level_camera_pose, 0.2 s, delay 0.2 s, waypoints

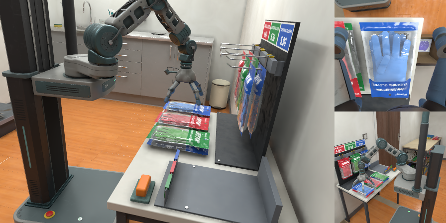R 117 405 1165, 5 100 -2, 84 -3 55, 160, tips 0 -111 146, 112 0 145, 0 112 145, -111 0 145. Base. Camera 489, 3 38 92, 100 -7 0
R529601541505600498584497555160t500500500i500500500m500500500r500500500 B500500500

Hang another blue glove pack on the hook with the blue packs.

R529603542500600500584500555160
